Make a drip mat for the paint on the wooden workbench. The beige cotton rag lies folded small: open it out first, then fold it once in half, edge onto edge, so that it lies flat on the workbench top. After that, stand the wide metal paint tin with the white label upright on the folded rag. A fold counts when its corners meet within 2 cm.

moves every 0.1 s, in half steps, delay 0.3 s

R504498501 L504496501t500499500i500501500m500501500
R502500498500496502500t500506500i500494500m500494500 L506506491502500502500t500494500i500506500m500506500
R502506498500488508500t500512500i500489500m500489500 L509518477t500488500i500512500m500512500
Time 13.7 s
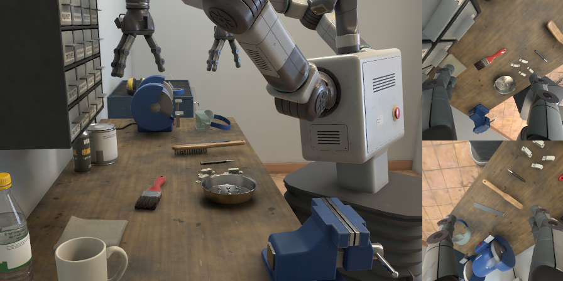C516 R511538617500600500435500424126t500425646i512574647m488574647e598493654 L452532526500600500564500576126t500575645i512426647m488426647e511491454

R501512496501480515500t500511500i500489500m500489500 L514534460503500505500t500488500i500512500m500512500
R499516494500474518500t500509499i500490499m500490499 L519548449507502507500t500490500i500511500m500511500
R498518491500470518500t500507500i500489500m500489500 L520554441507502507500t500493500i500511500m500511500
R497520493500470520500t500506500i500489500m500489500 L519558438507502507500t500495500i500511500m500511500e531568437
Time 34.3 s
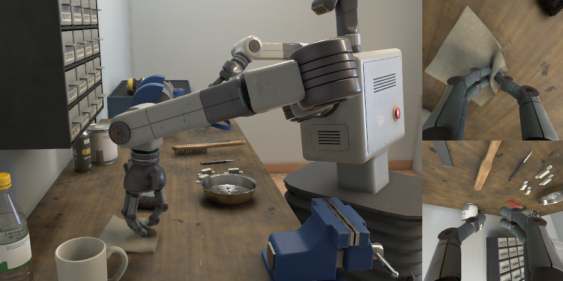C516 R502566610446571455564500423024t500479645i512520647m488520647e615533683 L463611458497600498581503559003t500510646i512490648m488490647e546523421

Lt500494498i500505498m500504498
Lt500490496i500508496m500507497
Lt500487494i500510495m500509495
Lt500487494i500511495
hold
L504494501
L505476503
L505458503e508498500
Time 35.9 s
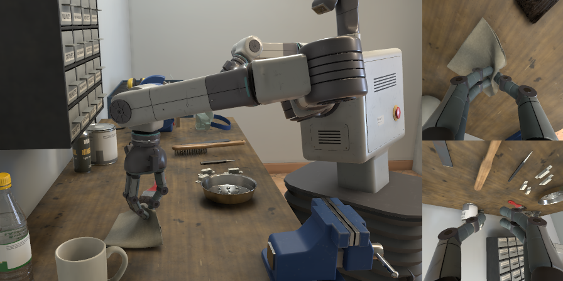C516 R502566610446571455564500423024t500479645i512520647m488520647e615532683 L464601459497600499581503559000t500509647i512492648m488492648e549522421

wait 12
L504498501
L504510501
L506522501
L507528504
L507528504
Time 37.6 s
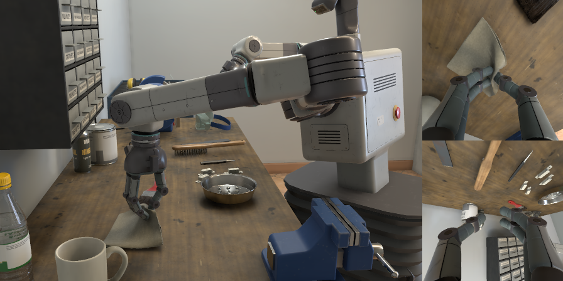C516 R502566610446571455564500423024t500479645i512520647m488520647e615532683 L464602459497600498581503559000t500509647i512492648m488492648e549522421

L507528504
L508524502i500510496
L506514501t500495497i500503498m500503498
Lt500508499i500491499m500491499
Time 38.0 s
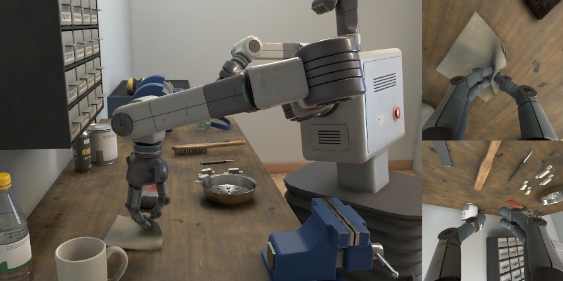C516 R502566610446571455564500423024t500479645i512520647m488520647e615532683 L464608459498600498581503559000t500509647i512492648m488492648e548522421

Lt500517499i500482499m500483499
Lt500519499i500481499m500482499
Lt500515499i500483499m500487500
Lt500507500i500488500
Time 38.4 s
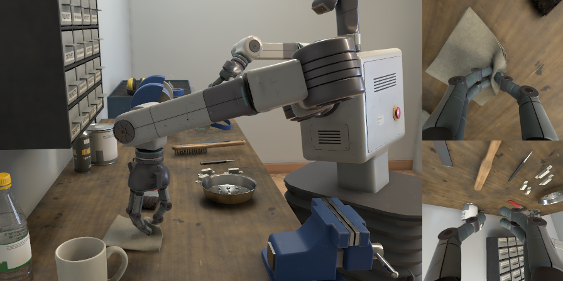C516 R502566610446571455564500423024t500479645i512520647m488520647e615532683 L465611459497600498581503559012t500515646i512486647m488486646e547522421

Lt500501500i500496500m500498500
Lt500500501
Lt500496500i500504500m500503500
Lt500493498i500507499m500505499
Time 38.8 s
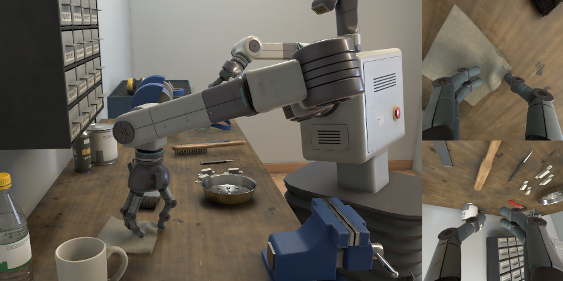C516 R502566610446571455564500423024t500479645i512520647m488520647e615532683 L465611459497600498581503559040t500529645i512470646m488474646e547522421

L502496500500500498500t500492498i500508499m500507499
hold
Lt500498500i500503500m500503500
hold
Lt500501501
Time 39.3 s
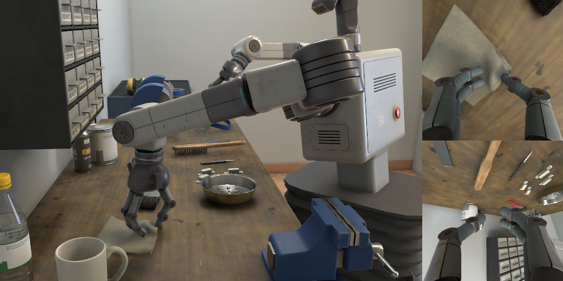C516 R502566610446571455564500423024t500479645i512520647m488520647e615532683 L465611459498600499581502559027t500522644i512477645m488479645e547522421

Li500500501m500500501
Lt500501501
hold
L502496498502500498500
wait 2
L502496500
L502486500
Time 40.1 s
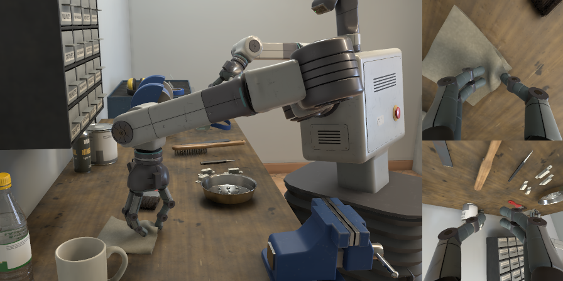C516 R502566610446571455564500423024t500479645i512520647m488520647e615532683 L465611459499600499581501559026t500522645i512478646m488480646e546522421

L504474501
L504470501t500503500i500498500m500496500
L502474500t500505500i500495500m500493500e504504499
L502484500
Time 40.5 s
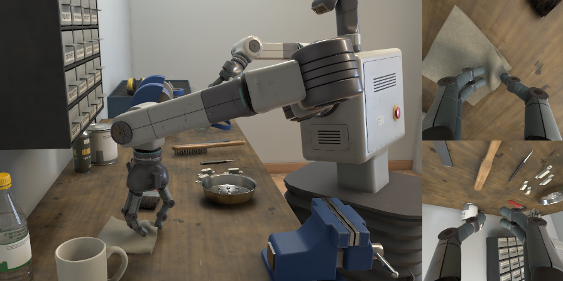C516 R502566610446571455564500423024t500479645i512520647m488520647e615532683 L465610459499600500581501559026t500522645i512478646m488480646e547522421

hold
hold
hold
L503500505500500498500t500498500i500503500m500503500
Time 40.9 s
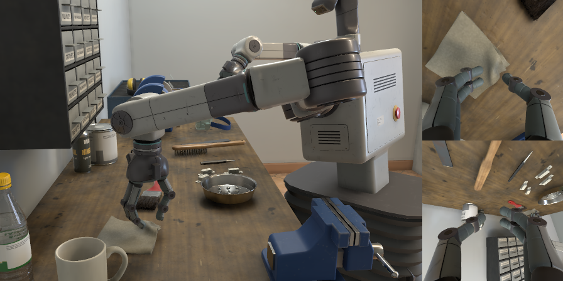C516 R502566610446571455564500423024t500479645i512520647m488520647e615533683 L465606459499600500581501559034t500526645i512475646m488475646e548522421

L502502509503498496500t500496500i500505500m500505500
L500502510505496495500
L498502508505496495500t500496500i500505500m500505500
L500504508503498495500t500496500i500504500m500504500
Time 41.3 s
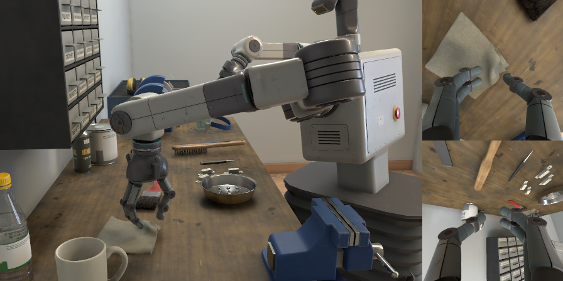C516 R502566610446571455564500423024t500479645i512520647m488520647e615533683 L465606460500600500581500559035t500526645i512475646m488475646e548522421

L502508509503498495500t500500501i500501500m500501500
L501512506t500497499i500503499m500503499
L502514502t500499500i500502500m500502500
L500510500502500498500t500495500i500504500m500504500
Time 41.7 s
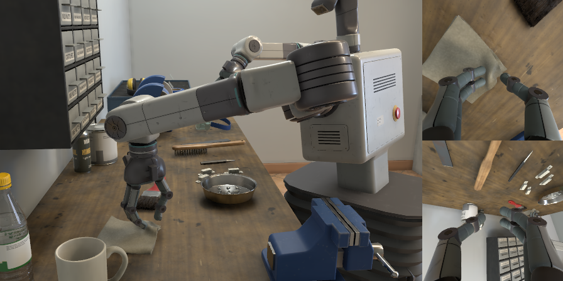C516 R502566610446571455564500423024t500479645i512520647m488520647e615533683 L465608462504600503579495561024t500521645i512480646m488480646e545523421

L498502498i500504501
L497496495503500496500t500496500i500504500m500504500
L497496495503500496500t500496500i500505500m500504500
L497496495503500496500t500496500i500505500m500504500
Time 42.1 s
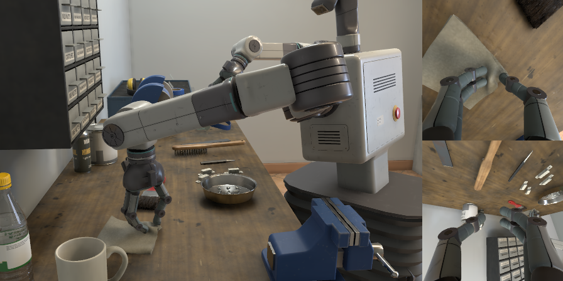C516 R502566610446571455564500423024t500479645i512520647m488520647e615533683 L464611462506600505579492561019t500519645i512483646m488483646e543524421

L498496498503500496500t500496500i500505500m500504500
L498496498503500496500t500496500i500505500m500504500
L500498498503500496500t500496500i500505500m500504500
L502498498t500496500i500505500m500504500
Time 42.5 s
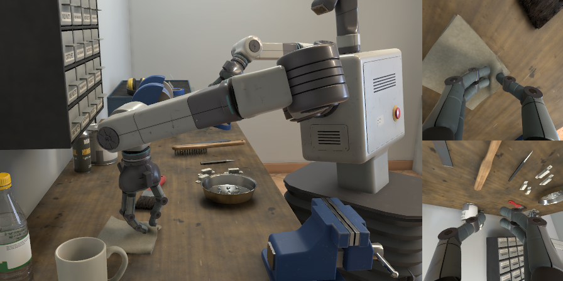C516 R502566610446571455564500423024t500479645i512520647m488520647e615533683 L463610461509599507579489561009t500514645i512488647m488487646e541525422

Lt500496500i500505500m500504500
Lt500496500i500505500m500504500
Lt500495500i500506500m500505500
Lt500495500m500505500
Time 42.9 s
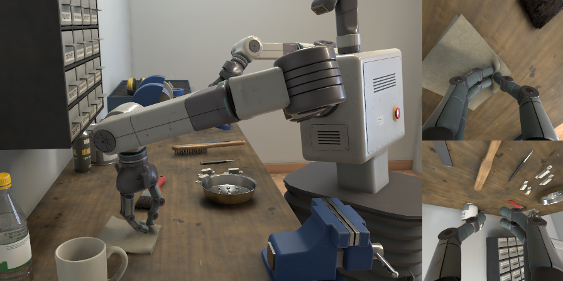C516 R502566610446571455564500423024t500479645i512520647m488520647e615533683 L462611461511599508578486561000t500510645i512493647m488492646e540525422

Lt500494500m500506500
Lt500496498i500505498m500503499
Lt500491496i500508496m500507497
Lt500488494i500510495m500510495
Lt500486494i500511495
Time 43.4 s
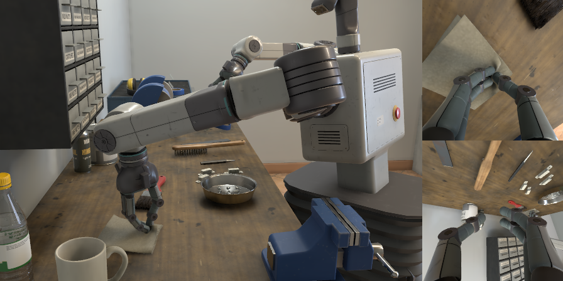C516 R502566610446571455564500423024t500479645i512520647m488520647e615533683 L463611461511599508578486561000t500508648i512496649m488494648e540525422

Lt500487494
hold
L502488500
L502476500
L504462501500498502500
L505454503499496504500
L507446504497494505500
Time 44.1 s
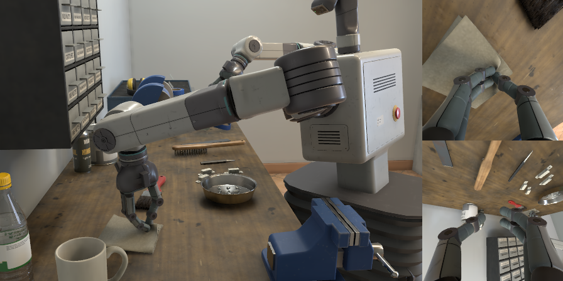C516 R502566610446571455564500423024t500479645i512520647m488520647e615533683 L462609461511599508578486561000t500507647i512496648m488495647e540525422

L507442504496494507500e521494498
L507438504496492509500e523494498
L507436506496490509500e522490500
L509438506496490509500e520488502
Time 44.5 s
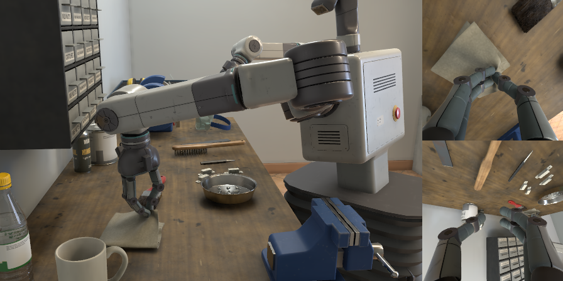C516 R502566610446571455564500423024t500479645i512520647m488520647e615533683 L463598462507600507576490564000t500507647i512496648m488495647e545523421

L509438508496492509500
L507442506496492509500
L507450504496494507500
L505462503497496505500
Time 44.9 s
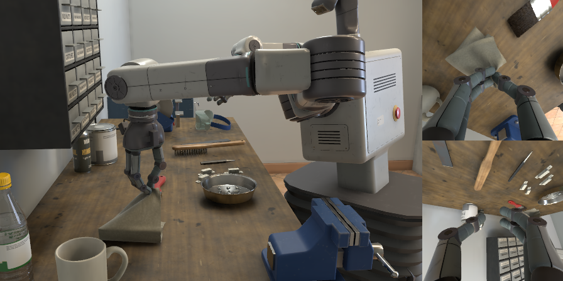C516 R502566610446571455564500423024t500479645i512520647m488520647e615533683 L464587463500600504573497569000t500507647i512496648m488495647e549521422

hold
L502494500
hold
hold
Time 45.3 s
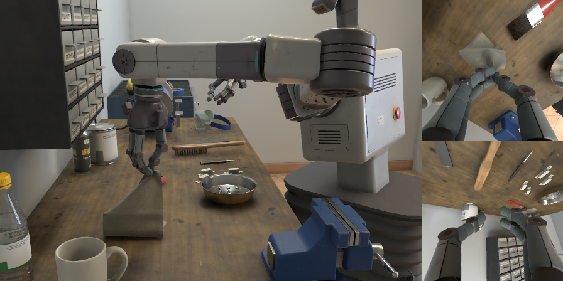C516 R502566610446571455564500423024t500479645i512520647m488520647e615532683 L465578463495600502570502571000t500507647i512496648m488495647e553518422

hold
L507474506500494500500
L508450510500490500500
L510436512502488502500
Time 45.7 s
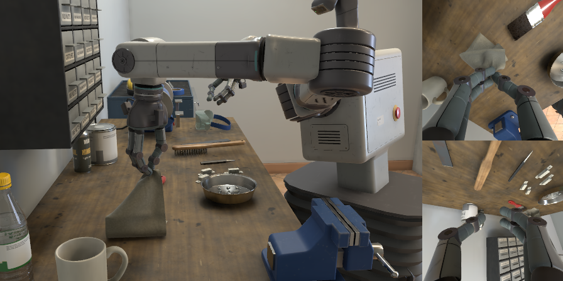C516 R502566610446571455564500423024t500479645i512520647m488520647e615532683 L464578463495600502570502571000t500507647i512496648m488495647e553518422

L509432514502488502500
L510430512502488500500
L509430514502488500500
L509430516502488500500
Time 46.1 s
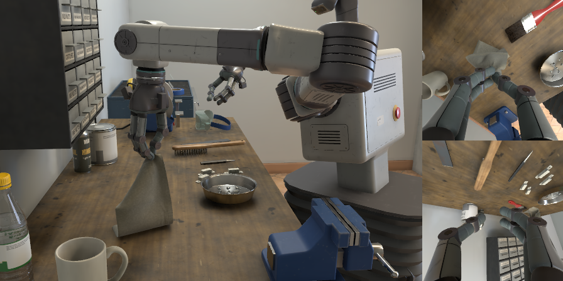C516 R502566610446571455564500423024t500479645i512520647m488520647e615532683 L465568465494600502565502576000t500507647i512496648m488495647e553517423

L509432516500488500500
L510430522500486500500
L509430528502482500500
L507430536504480503500
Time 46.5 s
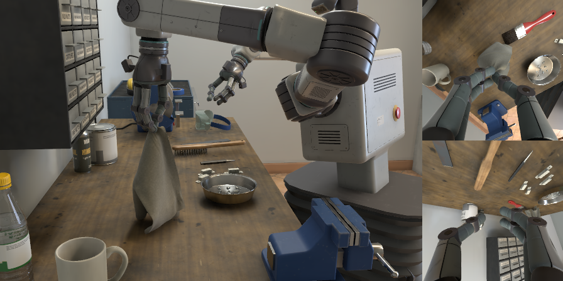C516 R502566610446571455564500423024t500479645i512520647m488520647e615532683 L467552469494600502557502582000t500507647i512496648m488495647e553512425

L505432546504478503500
L506434552504478503500
L505438556504476503500
L501444566504474503500e466466526
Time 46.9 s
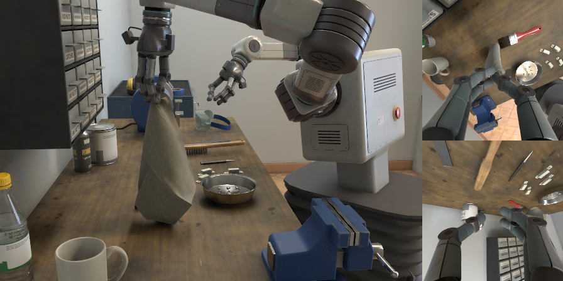C516 R502566610446571455564500423024t500479645i512520647m488520647e615532683 L468539475492600503546501589000t500507647i512496648m488495647e551507427

L497454573504476503500e449480522
L496468579505476503500e448478524
L493478584505476503500e461464533
L492488588505476503500e454468536
